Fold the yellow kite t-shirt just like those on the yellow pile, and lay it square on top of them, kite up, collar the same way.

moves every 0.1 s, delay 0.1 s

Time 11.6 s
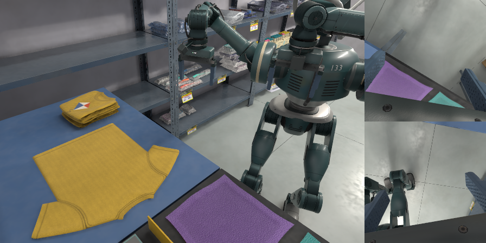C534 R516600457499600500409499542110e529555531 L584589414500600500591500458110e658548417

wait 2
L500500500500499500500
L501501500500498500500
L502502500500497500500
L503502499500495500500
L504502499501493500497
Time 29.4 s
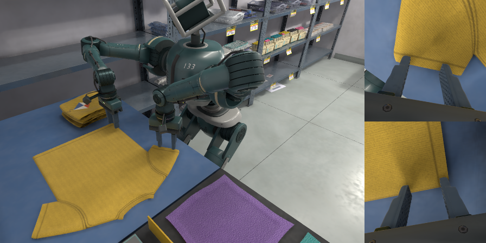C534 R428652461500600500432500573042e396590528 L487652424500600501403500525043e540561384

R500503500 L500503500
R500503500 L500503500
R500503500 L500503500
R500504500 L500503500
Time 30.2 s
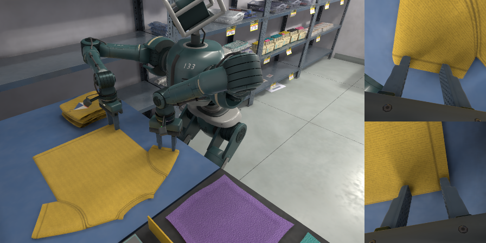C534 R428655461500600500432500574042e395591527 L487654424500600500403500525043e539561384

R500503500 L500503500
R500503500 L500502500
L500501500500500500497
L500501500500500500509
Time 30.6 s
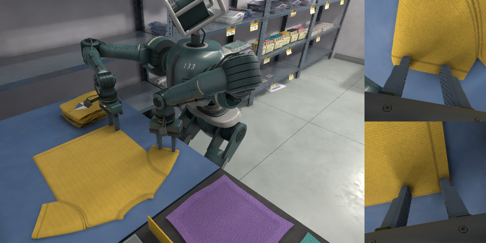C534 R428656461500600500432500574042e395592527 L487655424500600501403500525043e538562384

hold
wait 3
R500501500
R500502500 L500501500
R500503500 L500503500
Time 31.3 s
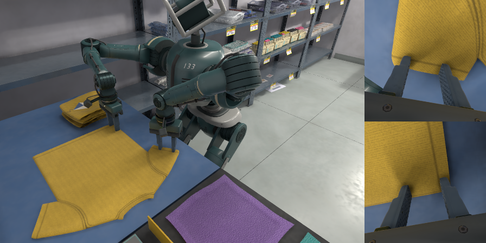C534 R428656461499600500432500573042e395592527 L487655424500600500403500525042e538562384

hold
L500503500
L500503500
hold
R500503500
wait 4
R501503500501500499494 L500502500500500500494
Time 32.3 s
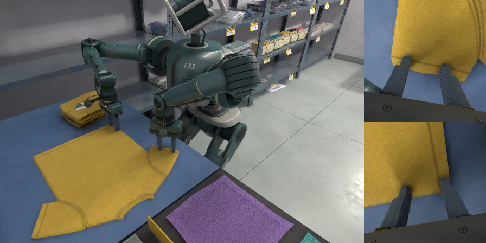C534 R428656461499600499432500574042e395592527 L487656424500600500403500525042e538562384

R501503499
R502503498500500500490 L499502500500500500494
R502503498500500500500 L498503500
R502503498500500500494 L498503500500500500495
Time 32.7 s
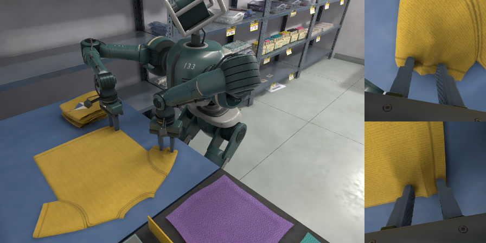C534 R429656460499600500432500574032e395592527 L487656424500600500403500525031e538562384

R503503497 L498502500
R503503497500500500495 L499502501500500500494
R502503497 L499503501
R502503498501500499495 L499503500500500500495
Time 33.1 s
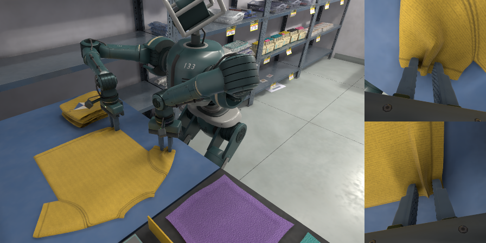C534 R430656459499600499432500574022e396592525 L486656424500600500403500525021e537562384

R502503498 L498503500
R502503498500500499494 L498503500500500500495
R503504497
R503503497500500500494 L499502501500500500494
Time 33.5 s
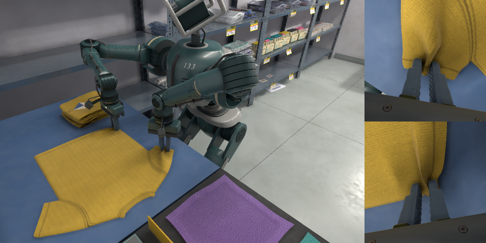C534 R430656458500600500432500574012e396592524 L486656424500600500403500525012e536562384

R503503497500500500494 L498502501500500500494
R502503498
L499503500
hold
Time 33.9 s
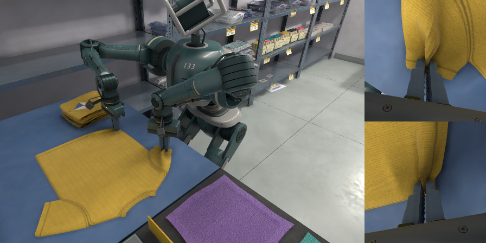C534 R431656457499600499432500574005e396592523 L485656424500600500403500525004e536562384

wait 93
R501503500501500499500 L500502500
R501502500 L500500500501499499500
R500501500501499499500 L499497500
R500499500501499499500 L499494499
R500497499501500498500 L498490498
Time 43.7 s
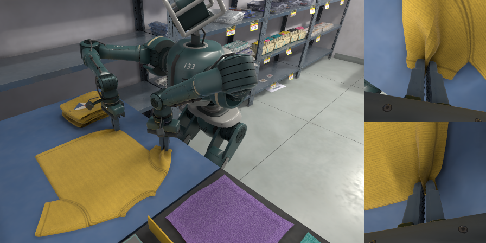C534 R431656457500600501432500574005e396592522 L485655424501600501403500524004e536562384

R499495498501500498500 L497487498502500500500
R498494498502500497500 L495485496503501499500
R498493498504500496500 L494485494504502499500
R497493498505500495500 L493485493504503499500
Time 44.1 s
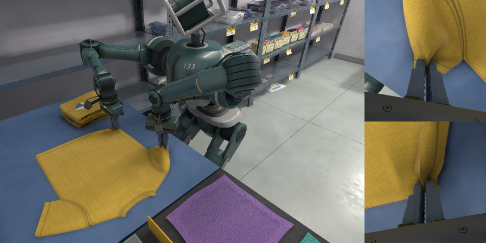C534 R431654457503600503432500573005e396592522 L484650423501600503403500525004e539562384

R496493497505500495500 L492485492505504498500
R496493497506500494500 L490486491505506498500
R496493496506500493500 L488487490506508498500
R495494496506500492500 L487488489506509497500
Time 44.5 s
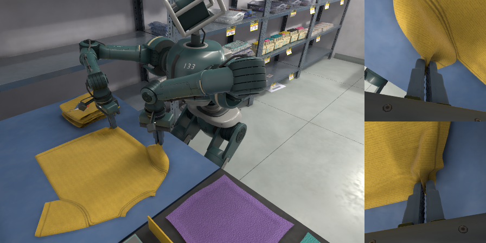C534 R429651456511599510432500573005e396591519 L480644420503599510405500531004e542563382

R495494496507500492500 L487489487507510497500
R494495495508500492500 L486490486507512497500
R494495494508500492500 L485491486507513497500
R494495494508500492500 L484492486506514496500
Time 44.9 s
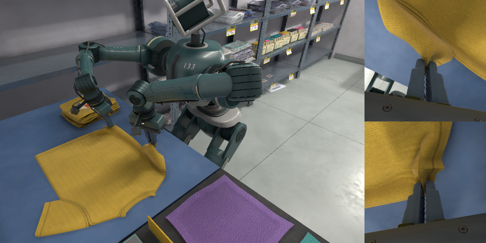C534 R427648454522595520432500573005e397593515 L475639415509598519410500544004e539567381

R494496495507500492500 L483493485506514495500
R493497495507501492500 L483495484506514495500
R493497495508501491500 L483497484505515495500
R493497494508500491500e506503482 L483498484505516495500
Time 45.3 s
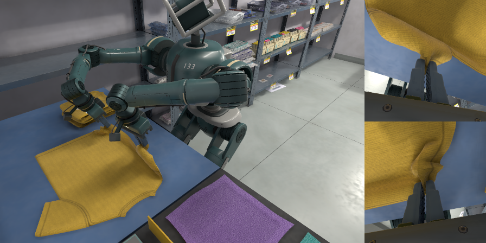C534 R425646452533589531432500573005e399594509 L468636408520595525421500562004e530571381

R493498494508500492500e508497481 L483499484505516495500
R493499494507500493500e508496481 L483501485504515495500e470509511
R493499494507500493500e508502482 L484502485504515496500
R493500495506500493500e508505482 L484503485503515496500
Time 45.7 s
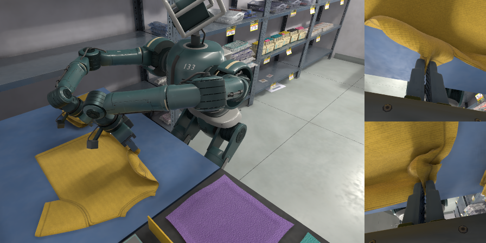C534 R422645449544580540432500574005e402595501 L461635402533591526437500578004e517575384

R494502495506500494500e509506482 L485506485502514496500
R495502496506500495500e510499481 L485507487501513496500
R495502496505500495500e512492481 L486506488501513497500
R495503496504500496500e514488481 L487509489501512498500
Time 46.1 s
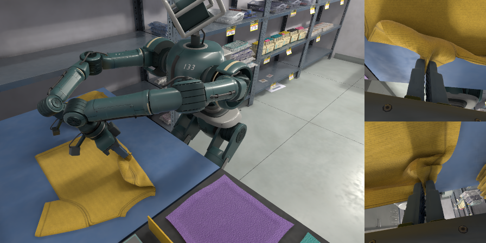C534 R419646447551572548432500573005e406596493 L454637396543588522455500589004e505580390

R494503496502500497500e513489482 L488511489501511499500
R495503496501500498500e512492484 L490511490500510499500
R496504497e509497486 L491512492500509500500
R497505497e507500489 L492514493500507500500
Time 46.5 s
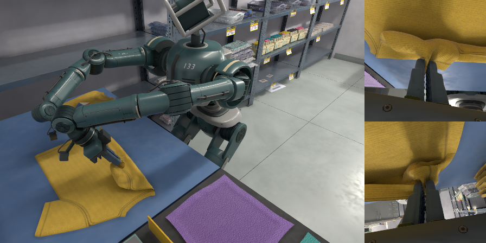C534 R417647445555567550432500574005e411592486 L449641391548586516470499595004e497586396

R497505498e504502492 L493515494499505500500
R498505498 L495514495499503500500
R499506499 L497513497
R499505499 L498511498
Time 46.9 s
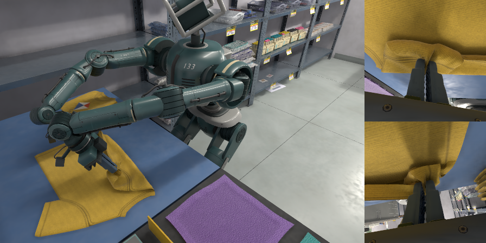C534 R416649444555567550432500574005e414592483 L446647389549586512477500597004e492591399

R500504500 L499509499
R500503500 L499506499
hold
L500502500
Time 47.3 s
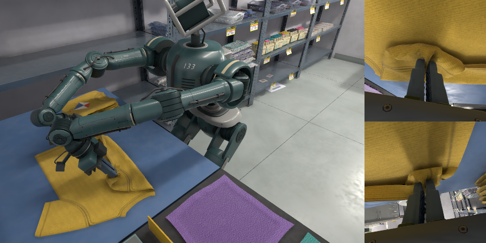C534 R416651444555567550432500574005e414594482 L446651388549586512477500597004e491593400

hold
hold
hold
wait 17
L501498501
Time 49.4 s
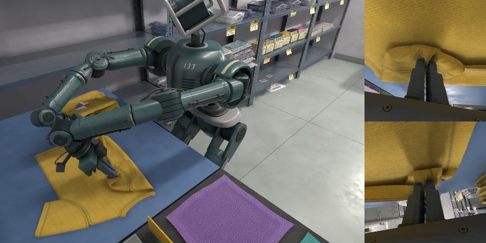C534 R416651444555567550432500574005e414594482 L446651388549586511477500597004e491593400

L502495502500499500500
L505492503500497501500
L507489504500496501500
L509486505500495502500
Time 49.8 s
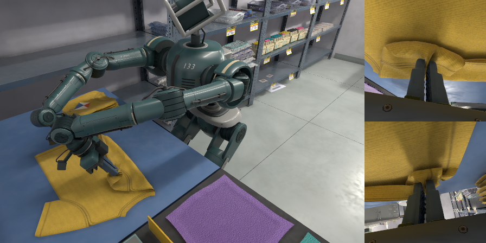C534 R416651444555567550432500574005e414594482 L447649389548587513475500597004e493591398

L510485507500494502500
L511486507500493501500
L511487507499493501500
L510489507499494501500
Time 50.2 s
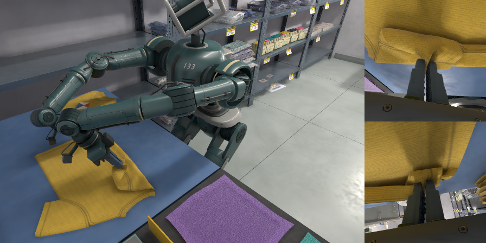C534 R416651444555567550432500574005e414594482 L452643392545588516466500594004e500585393

L510491507500494502500
L510493507500494502500
L510494507500493501500
L510494507499493501500
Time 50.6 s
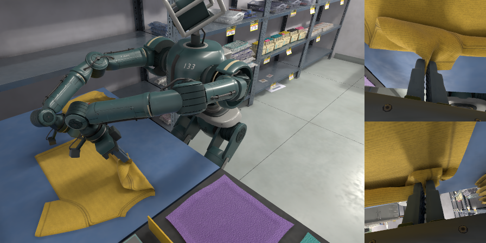C534 R416651444555567550432500574005e414594482 L456639395541589519458500591004e507581388

L509494507499493501500
L510495507499494501500
L509496507500494502500
L508498507500494502500
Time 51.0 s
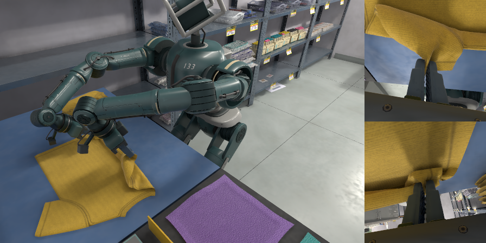C534 R416651444555567550432500574005e414594482 L460637398538590522450500586004e513578386

L507499506500495501500
L505499504500496500500
L503499502
L502500500500499500500
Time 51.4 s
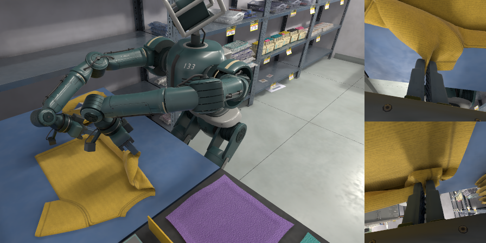C534 R416651444555567550432500574005e414594482 L463636400535590524444500583004e518576384

hold
L500500500
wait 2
L502499502499498501500
L504498505499496501500
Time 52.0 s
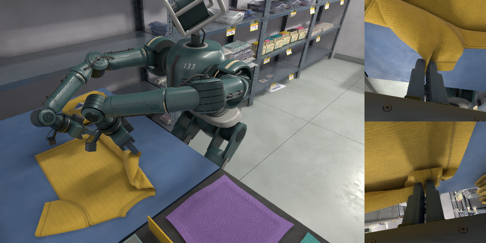C534 R416651444555567550432500574005e414594482 L463636400535590524443500582004e518576383

L507497508498493502500
L509496511498491502500e515490497
L510495512498490502500e516489498
L509495512498490502500
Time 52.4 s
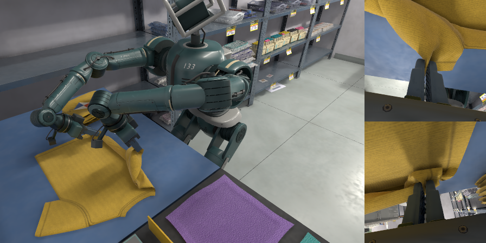C534 R416651444555567550432500574005e414594482 L465635403531592525436500577004e523574382

L509496511498491502500
L509495510498491502500
L508496509499492502500
L506497506499494502500
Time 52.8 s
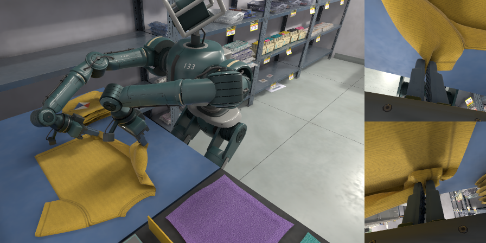C534 R416651444555567550432500574005e414594482 L469633408524594526426501568004e529570381

L503499504
hold
L500500500
hold
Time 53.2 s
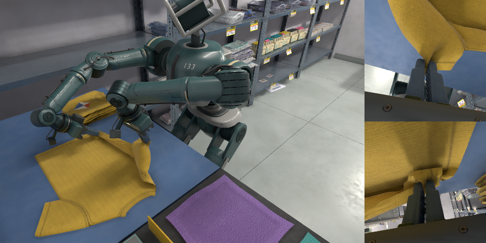C534 R416651444555567550432500574005e414594482 L471633410521594526423500563004e532569381

hold
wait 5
L501501505500496500500
L503502511499493501500
L504502513498492501500
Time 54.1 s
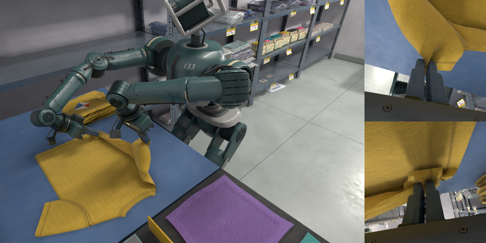C534 R416651444555567550432500574005e414594482 L471633410521594526422500562004e533569381

L503502512498492501500
L502502508
L501501503500498501500
hold
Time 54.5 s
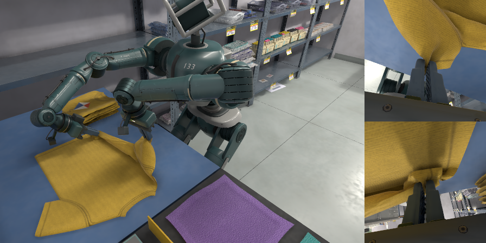C534 R416651444555567550432500574005e414594482 L472634415517595526416500554004e535568381

hold
hold
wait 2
L499500499500500499500
L499500498501501499500
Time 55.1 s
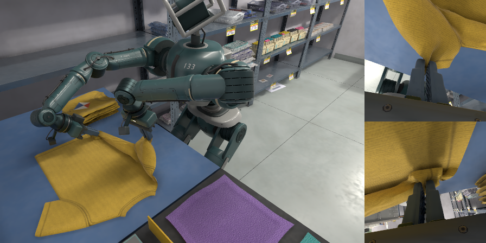C534 R416651444555567550432500574005e414594482 L472634415516595526416500553004e535568381

L498500497502502499500
L497500496502503499500
L496500495502503498500
L495500493503504497500
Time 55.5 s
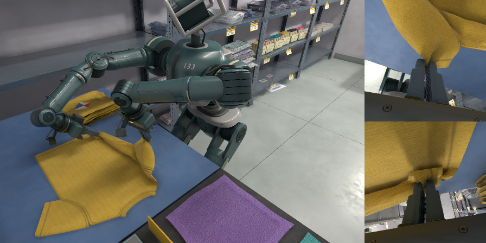C534 R416651444555567550432500574005e414594482 L471634414519594528417500556004e534569381

L494500491504505497500
L493500491504505497500
L492500490504505497500
L492500490504505496500
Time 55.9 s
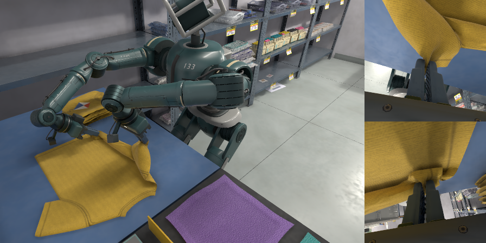C534 R416651444555567550432500574005e414594482 L469633410525592532421500562004e529571381

L492501490504505496500
L491501490503505497500
L491501489503505497500
L490503488503505497500
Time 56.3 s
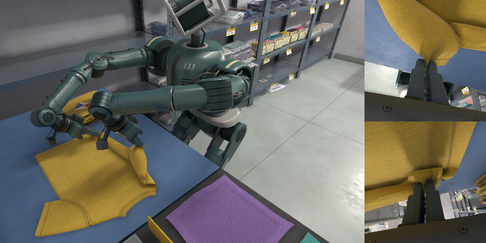C534 R416651444555567550432500573005e414594482 L465634406532588535426500567004e523575382

L489505487503505497500
L489507486503506497500
L489509487503506497500
L489510487502506497500
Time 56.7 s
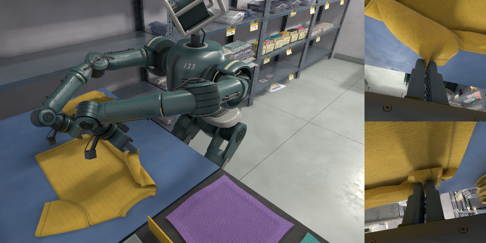C534 R416651444555567550432500573005e414594482 L461636400539585536432500573004e515579384

L489511487502505497500
L489511488502505498500
L490512490501505498500
L491512491500505498500
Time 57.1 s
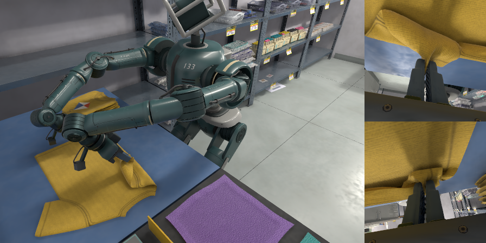C534 R416651444555567550432500573005e414594482 L456640395544582536438500578004e506585388

L493511492501504499500
L494509493501504499500
L496506496
L497504498
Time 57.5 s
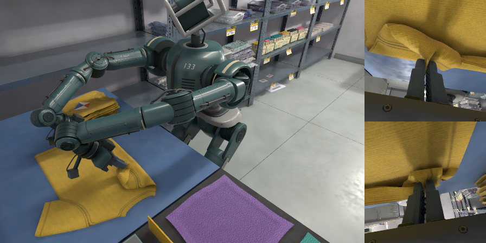C534 R416651444555567550432500573005e414594482 L453645392548581534442500582004e499590392

hold
hold
L500500501500501500500
hold
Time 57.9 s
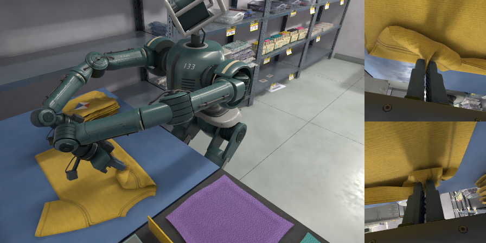C534 R416651444555567550432500574005e414594482 L453645391548581534443500582004e498592393

hold
R498500501501500500511 L499500498500500500511
R496500502500500501525 L499500497500500501525
R493500503 L498500496499500501500
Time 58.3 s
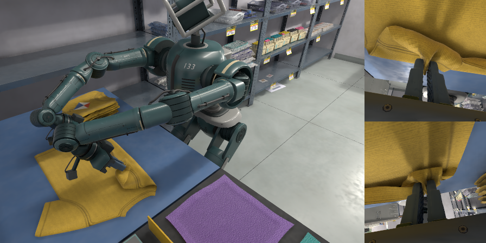C534 R415651444555566551432500573012e414594482 L453645391549581534443500582012e498592393

R492500503499500502530 L498499495499500502529
R491500503498500502500 L497499495498501503500
R490499501497500503500 L497499493497502504500
R489497498495500505500e495495507 L495498493496502505500
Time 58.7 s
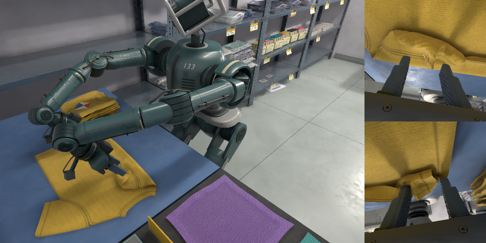C534 R412651445553569549432500574046e413593484 L452645389546583531444500583045e498591393

R489496494494500507500e495495508 L493497493496502507500
R489495491492500509500e495491510 L491494493494502510500
R488493489490500511500e495486512 L489492492493503512500
R486489488488499513500e494482514 L487490491492503513500
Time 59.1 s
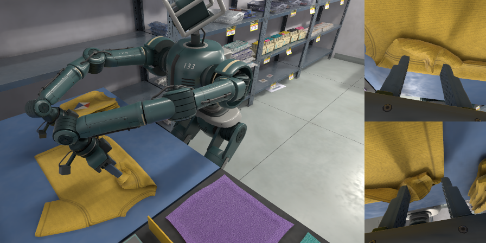C534 R407649442545579542432500574046e411591487 L449643386537590523446500584045e500587392

R485486487487499514500e495478515 L486488491492503514500
R486484487487500514500e497475515 L487485491492503515500
R487482488487500514500 L489484492492504514500
R489481490489500513500 L491484495493503512500e515482496
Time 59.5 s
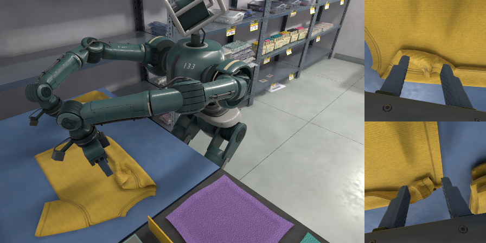C534 R401643437528593526432500573046e409582492 L443638382519598511451500587045e506580389

R491482492490500511500 L492485497495503509500e512485499
R495489496494500506500 L496491498498502506500
R498496499498500502500
hold
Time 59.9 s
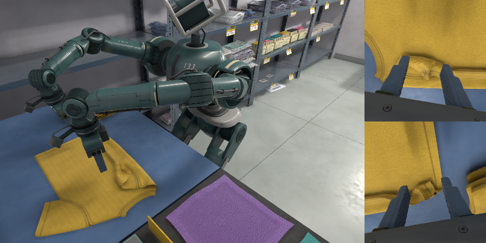C534 R398637434515598514432500573046e408574498 L441633381507600504454500589045e511575388

hold
R501501501 L502500502
R503501501500500500496 L505501505500499500496
R505502503 L509502509
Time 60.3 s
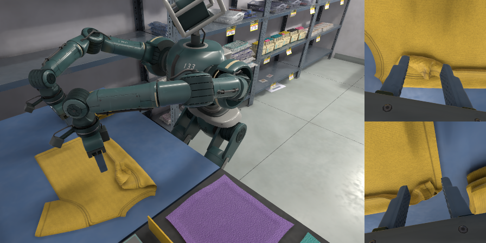C534 R399637434515598515432500573046e408574498 L441633381507600504454500589045e512575388

R507502504500500499493 L513503513499500501496
R508502505501500499500 L516504516499500501500
R509502506501500499496 L517506517499499501496
R509503506501500499500 L517508516499499501500
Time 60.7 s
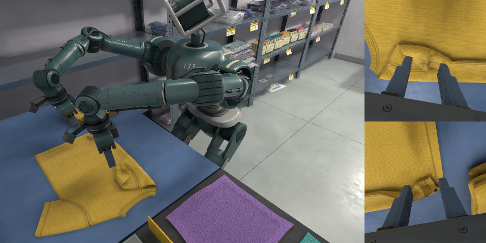C534 R401638436516598515432500573035e408574500 L447635387506600503453500588034e517572385

R509504506501500499496 L516509515500499502497
R509504506 L515510514
R509503506500501499497 L515511514499500501500
R509503506500501499500 L516512514499500502500
